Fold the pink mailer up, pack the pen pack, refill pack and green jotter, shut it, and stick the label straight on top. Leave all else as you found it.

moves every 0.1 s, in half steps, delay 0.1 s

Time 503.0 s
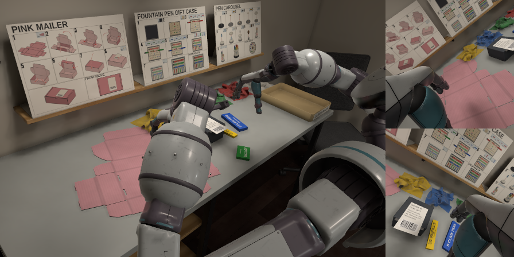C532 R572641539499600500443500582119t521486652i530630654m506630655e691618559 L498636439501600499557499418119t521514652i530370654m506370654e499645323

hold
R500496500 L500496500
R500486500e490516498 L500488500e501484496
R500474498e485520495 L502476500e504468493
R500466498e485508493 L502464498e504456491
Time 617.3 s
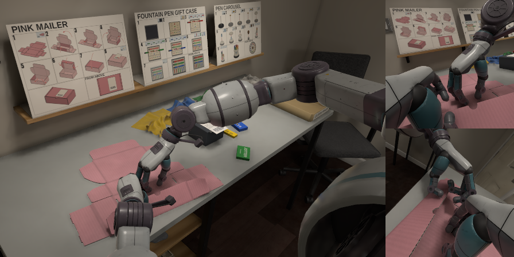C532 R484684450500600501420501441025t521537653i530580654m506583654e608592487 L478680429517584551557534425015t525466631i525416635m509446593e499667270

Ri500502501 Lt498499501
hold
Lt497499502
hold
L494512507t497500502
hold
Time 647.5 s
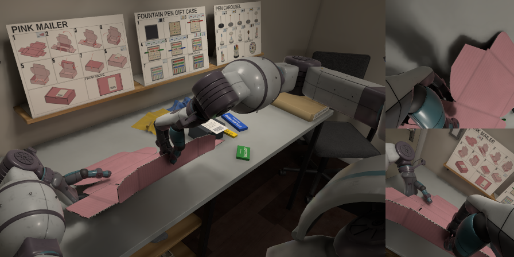C532 R497628419503600498429503570000t521548653i529564654m506566654e596586484 L451666427589500545492401514036t521471653i529414654m506414654e466638311

L500500502499500496500t500496500i500503500m500504500
L500500500497500495500
L500500500497500495500t500496500i500503500m500504500
L500502500499500494500t500497500i500503500m500504500
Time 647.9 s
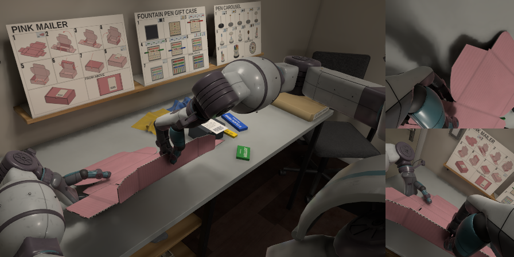C532 R498628419503600498429503570000t521548653i529564654m506566654e596587484 L451667427589497545489402516029t522467653i529417654m506418654e466638313

L500500500499500494500t500497500i500503500m500504500
L500500500497500495500t500497500i500503500m500504500
L500500500497500495500t500497500i500503500m500504500
L500502500499500496500t500497500i500503500m500504500
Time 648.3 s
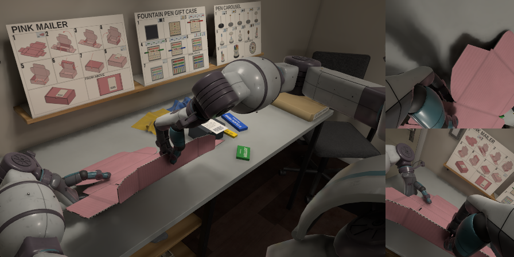C532 R497628419503600498429503570000t521548653i529564654m506566654e596586484 L451666427589494545485403517021t522463653i529420654m506423654e467638314

L500502500499500496500t500497500i500503500m500505500
L500502500497500495500t499497500i500503500m500505500
L500500500497500495500t499497500i500503500m500505500
L500500500497500493500t500496500i501504500m500505500
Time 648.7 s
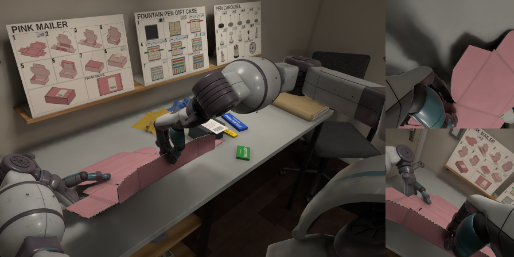C532 R497628419503600498429503570000t521548653i529564654m506566654e596587484 L451667427589492545482403519014t521460653i529424654m506428654e467638315

Lt500496500m500505500
L500502500498500498500t500496500i500504500m500505500
Lt500496500i500504500
Lt500501500i500504500
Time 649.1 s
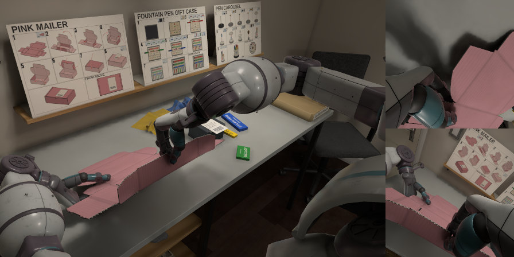C532 R497628419503600498429503570000t521548653i529564654m506566654e596587484 L451667427588490546479404520005t521456653i530428654m506434654e467638316

Li500504500
L500500500504500503500i500504500
R502504498502498502500 L500492502512500511500i500504500
R505508495504498503500 L497482504520502521500t500495499i500501499m500501499
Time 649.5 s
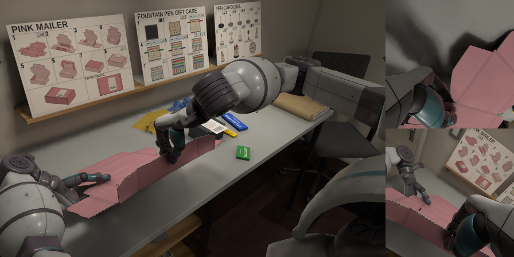C532 R497628419502600498428503570000t521548653i529564654m506566654e596587484 L451667427589491545481404518003t521458653i530433655m506435654e467638316

R508512493503500505500 L495478503525502528500t501484496i499507497m501505498
R506512493503500505500 L495478503527502528500t503473490i499515493m501508496
R506514493504500503500 L495480503525502528500t503471488i499520491m501509496
R506512493504498503500 L495478503525500528500i499521490
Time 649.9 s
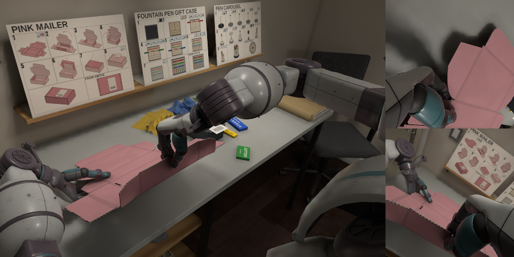C532 R499631418499600500428499569000t521548653i529564654m506566654e597588484 L451663428591500542500400500000t522453652i530432654m506438653e467639310

R507514495504498503500 L495480503527500528500i499522490m500508496
R507514495e502502500 L500482502527502528500e499504463
R505516495502500502500e500504500 L502486498525504528500e502504460
R505518495e502508498 L503492495525504528500e507508458
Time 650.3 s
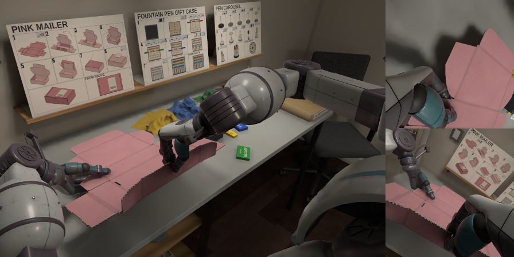C532 R500635417497600503428496569000t521548653i529564654m506565654e597590484 L450659429590513542524405478000t524452652i528432654m505440653e466640301

R505522495 L506496493525502528500
R503520495 L508494493524502530500t499474489
R505522495 L509494494524504530500
R505520495 L510494492525504528500
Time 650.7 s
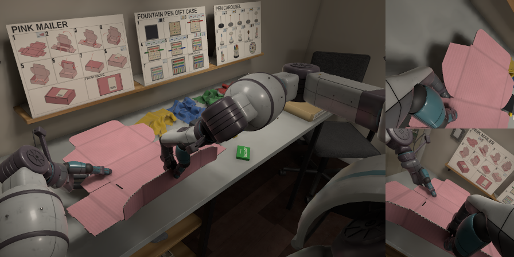C532 R501639416497600503428496569000t520548653i529564654m506565654e598592484 L451658428587523543540416464000t525452652i528431655m506441652e468641294

R503520496 L510498492525504528500t497474489m501504498
R500520498 L510500492524504530500
R500520500 L510502492524504532500
R500520502e502506500 L512504492524504532500t495474489i500524489
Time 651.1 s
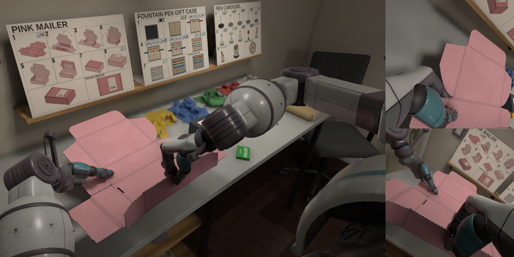C532 R502644415497600503428496569000t520548653i529564654m506565654e599596483 L452658426582535545557437447000t526452652i528431655m506442652e472645284

R498520502500500500500e502504500 L512504492524502532500
R497520504 L512506492524502532500t493474489i498522490
R498518502 L510504492524504532500t491473488i494519492
R498524502 L512510492524504530500i495522490
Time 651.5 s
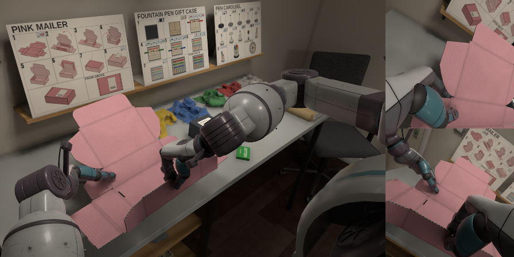C532 R502649415498600502427497569000t520548653i529564654m506566654e599598483 L454659425573545551568461437000t526452652i529431655m506441652e476649275

R490528510 L506516499524502530500t493475489i500525489
R482536517 L499524504524502532500
R477542520e504514499 L496530509524502532500i503526488
R477546524e502512498 L491534512523500529500t491476490i499523490m500505497
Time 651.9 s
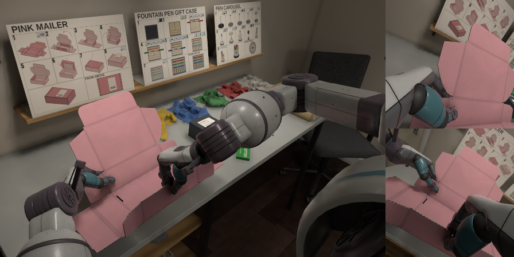C532 R499657418498600502428497569000t520548653i529565654m506566654e600601482 L453663426563551559572489432000t527451652i531431655m506440653e483654271

R474544525e505514497 L487536516521500527500
R472542527e503516496 L482534519519500524500t489475489i495519492
R467536532e501512496 L474532527512500519500t487472487i491515493m501506496
R464536535e501512496 L466534534507500514500i493516492m501507496
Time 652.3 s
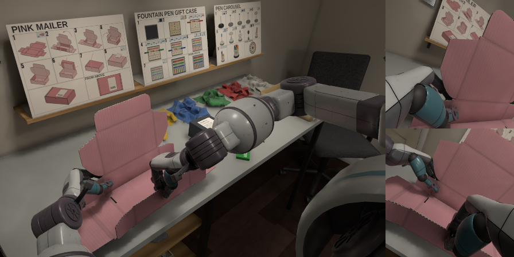C532 R493665423498600503428497569000t520548652i529565655m506566654e600603482 L449669429554553565573509432000t526453653i533433654m505440653e487659272

R462532537e499508496 L461528539505500513500t492474489i498521490
R464534537e497510495 L462534537505498513500
R466532536e495508497 L464534533507498514500t493476489i502524489
R469528530 L472530527511498517500
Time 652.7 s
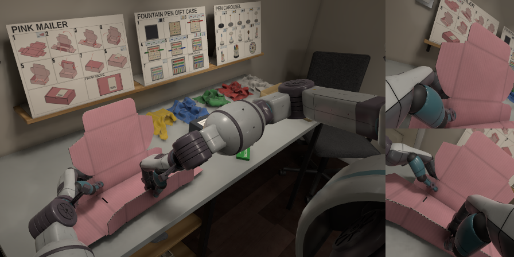C532 R484674432498600502428497569000t520548652i529565654m506566655e599606481 L440677438549555568571520433000t522452652i525432654m505440653e488662284

R482514517 L489520512517498524500
R495502505 L505510497521498527500
L508506491516500520500
R502502498 Lt492475489i503525489
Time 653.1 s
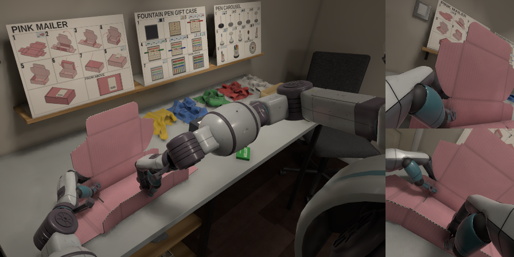C532 R482676434498600502428497569000t520548652i529564654m506566655e598607480 L439679439540552575567539437000t522452652i525432654m505440653e495668287

L497502505493500492500
R500504500 L492504511480500479500
R500504500 L487500512475500474500i499522490
R500506500 L488500508474500476500
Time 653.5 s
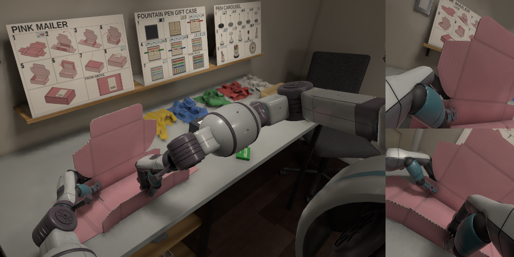C532 R482676434497600503428496569000t520548653i529565654m506566654e598607480 L438680441547555569571523434000t524453653i531433654m505440653e488663287

L491500504484500487500t490474488i498519491
hold
hold
L498500500500502502500
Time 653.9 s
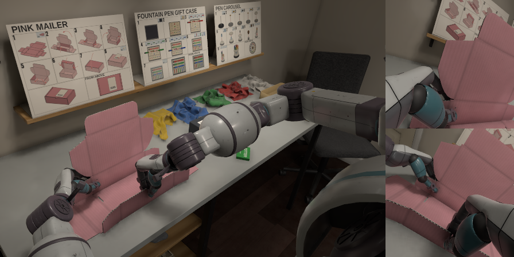C532 R482676434497600503428496569000t520548653i529565654m506566654e598607480 L437680441550556566573513433000t523453653i534434654m505440653e485660288

Li495517492
hold
Li497519491m502508495
Li500521490
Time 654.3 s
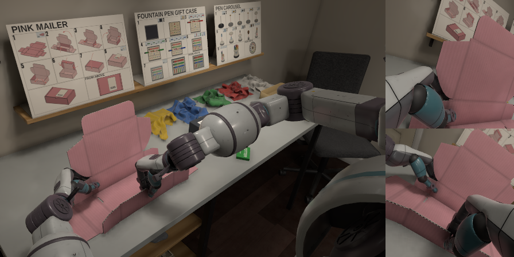C532 R482676434497600503428496569000t520548653i529564654m506566654e598607480 L437680441551556565572513432000t522453652i530433654m506439653e485660289

Rt502521492i500483493m500493497
Rt501507498i500494498m500498499 Lt490473488i494517492m500507496
Rt500499500i500501500m500501500 Lt490471487i491513494
hold
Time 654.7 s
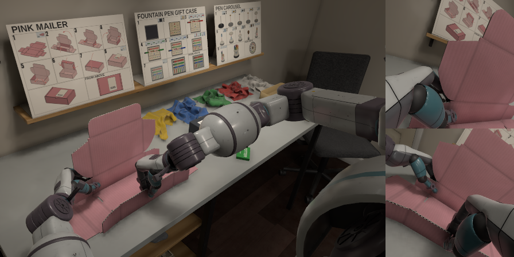C532 R482676434497600503428496569000t520546653i529565655m506566655e598607480 L437680441551556565572513432000t520454652i531434654m507439653e485660289

Ri500501500m500501500 Lt495473488i498519491
Rt500500499i500501500m500501500
Rt500498500i500503500m500503500 Li501521491
Rt500493500i500509500m500509500 Lt497474489i503522490
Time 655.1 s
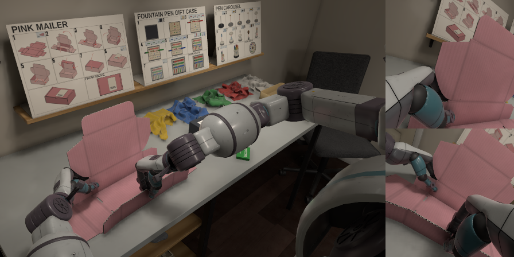C532 R482677434497600503428496569003t520545653i529567655m506568655e598607480 L437680441551556565572513432000t519453652i528433654m507439653e485660289

Rt501490501i500512500m500510500
Rt501492500i501509500 Li497518491
Rt501497500i501504500
Rt500501500
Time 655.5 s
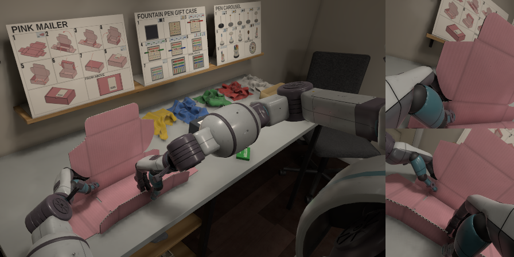C532 R482677434497600503428496569022t521536653i529578655m506578655e598607480 L437680441551557565572513432000t519453652i527434654m507438654e485660289

Rt500502500 Li501520491m500509495
hold
hold
Lt498474489i504521490
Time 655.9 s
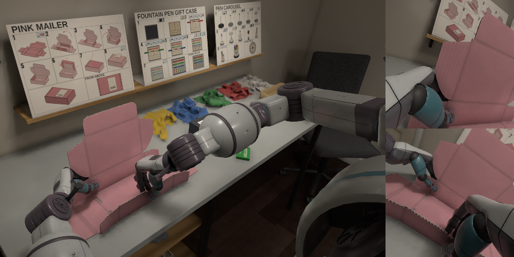C532 R482677434497600503428496569021t521537653i530578655m506578655e598607480 L437679441551556565572513432000t518453652i525434654m507438654e485660289

hold
R500494500t500498500i500502500m500502500
R503468496t500495500i500505500m500506500
R509438498498500502500t500491500i500509500m500509500e508468512
R527430510490500508500i500508500m500508500e548466526
R547438528483500515500e597478534 Lt499474489m499510494
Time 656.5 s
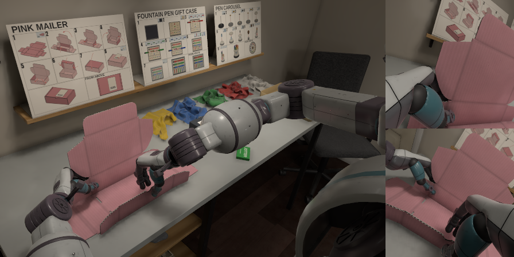C532 R483670433497600502428496569031t521533653i530583655m506584655e599604481 L437680441551556565572513432000t518453652i526434654m507438654e485660289

R568466545473498523500t500498500e644496534 L504504501502500502500
R576484557466498528500e676504528 L504504501503500505500
R584502560461498531500e691508513 L504504499503500505500
R587510561461498533500e695502497 L504506499503502505500
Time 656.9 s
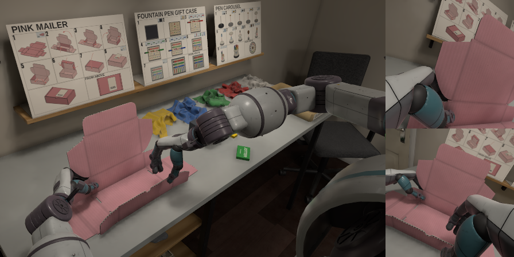C532 R495661441482597485427497569040t521528653i530588655m506589655e627602488 L437679441550556566572515433000t518453652i526434654m504439653e485660288

R592522558458498534500e690498482 L504506499503502505500
R595540552455498538500e676498469 L504506499505500505500
R598556549455500540500e653496462 L504508499505500505500
R599568545455500538500 L504508499503500505500
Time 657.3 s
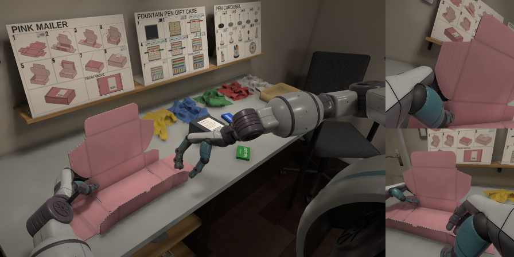C532 R513665452460581457426499568040t521528653i530588655m506589655e666602485 L437679441548556567572519433000t518453652i526434654m504439653e486661288

R583562534463498531500 L502508500503500505500
R545536520478500518500
R513512507
hold
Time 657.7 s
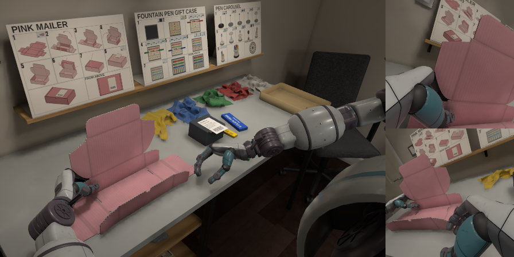C532 R529675459445557440426500567040t521528653i530588655m506589655e684601479 L438679440547556569571522434000t518453652i526434654m504439653e488662287

L502508500
hold
L502508500
R500502502
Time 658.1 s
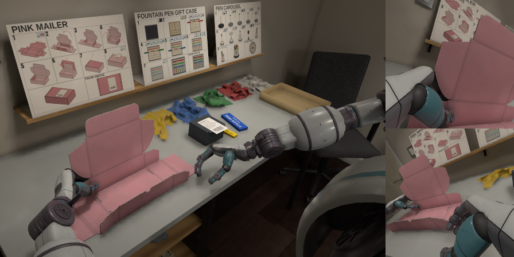C532 R529675458445557439426500567040t521528653i530588655m506589655e684601479 L438679440547555569571522434000t518453652i526434654m504439653e488662287

hold
R500502502
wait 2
R483514482
R466526468500502500500
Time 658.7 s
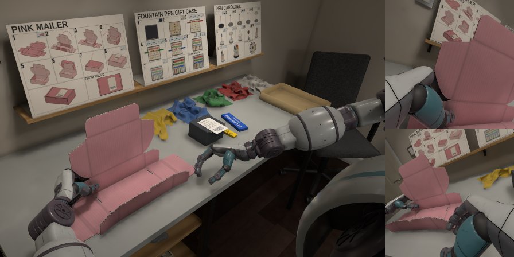C532 R529675459445557440426500568040t521528653i530588655m506589655e684601479 L438679440547555569571522434000t518453652i526434654m504439653e488662287

R457526481500504500500
R452516506
R448508526
R446504536
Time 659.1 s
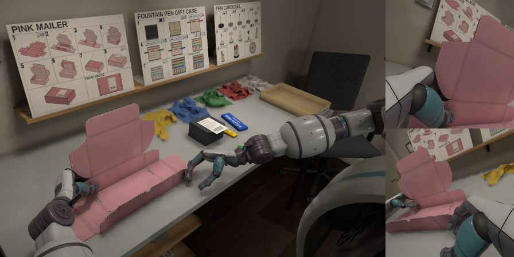C532 R518680457444557440427500569040t521528653i530588655m506588655e675612479 L438679440547555569571522434000t518453652i526434654m504439653e488662287

R443502531e441492520
R437500518e439502516
R438500495e448522506
R442502474e458540495
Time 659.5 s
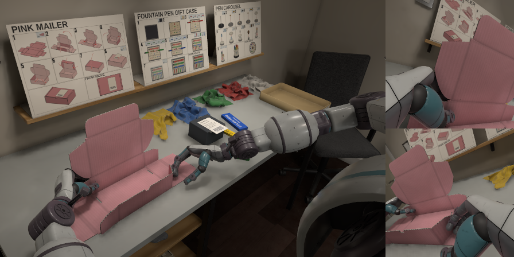C532 R506680461444557440427500568039t521528653i530587654m506588655e665611482 L438679440547555569571522434000t518453652i526434654m504439653e488662287

R452500457e470552486
R462500445i500502500e480556479
R472500437e487558475
R480500437i501501500e491552476
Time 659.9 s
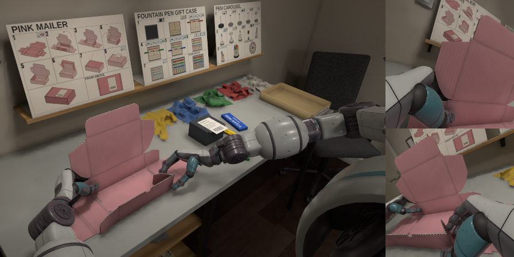C532 R497680451444557440427500569040t521528653i530589654m506588655e658620480 L438679440547555569571522434000t518453652i526434654m504439653e488662287

R490502461e495532483
Re500512492
Ri500499500
R500502500
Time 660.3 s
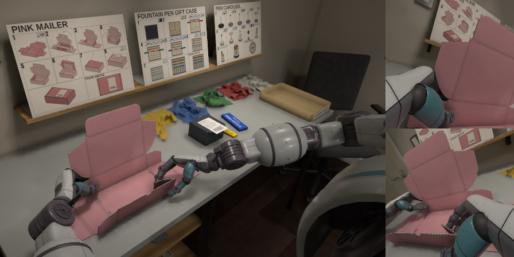C532 R495680445444557441428500569041t521528653i530590655m506588655e656627477 L438679441547555569571522433000t518453652i526434654m504438653e488662287

hold
Ri499498500
hold
R498500498
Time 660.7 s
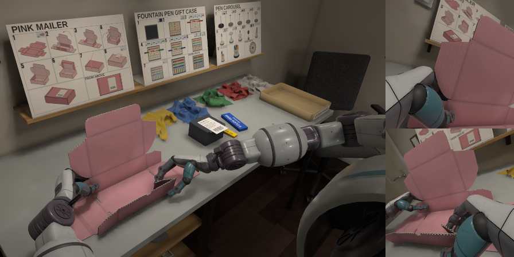C532 R495680445444557441428500569040t521528653i530589655m506588655e656627477 L438679440547555569571522433000t518453652i526434654m504438653e488662287

hold
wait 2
R498502502t500503500m500496500
Rt500507500m500493500
R496502501t500509500m500495500
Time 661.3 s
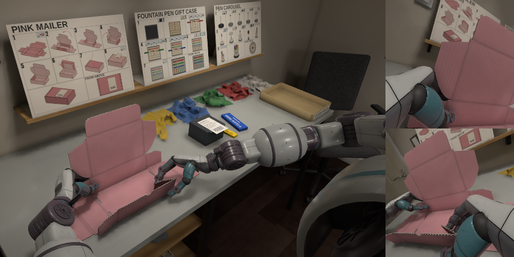C532 R495680444444557441428500569039t521528653i529588655m506588655e656627477 L438679440547555569571522433000t518453652i526434654m504438653e488662287

R496500501t500504500m500495500
R496500501t500503500m500500499
Ri500498500m500499500
R496500501t501504499i500496499m500499499 Lt500475490
